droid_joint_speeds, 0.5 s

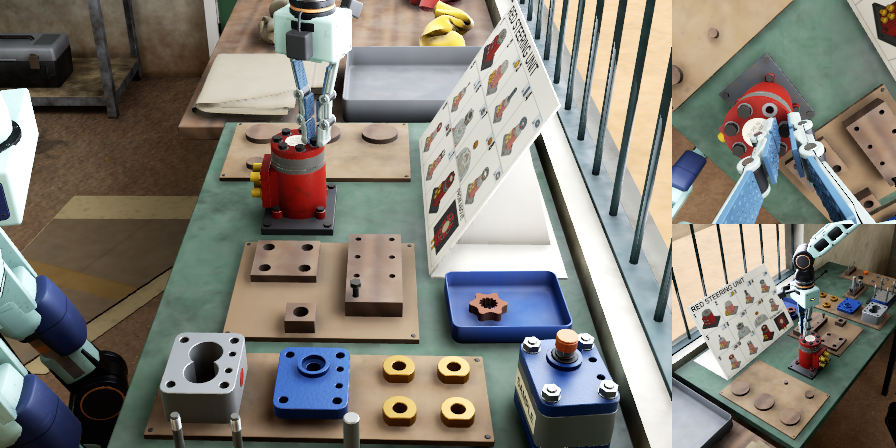R joints 3 31 9 104 -7 47 -42, 511 35 969, -1 0 -100, 78 -63 -1, 12. Torso joints 400. Base. Camera 314 -1095 1527, 16 83 -53, 98 -21 -2

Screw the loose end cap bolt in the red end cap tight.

[-0.37, 0.00, -0.52, 0.00, 0.37, -0.01, 1.91, 0.95, 0.000, 0.000, 0.000, 0.000]
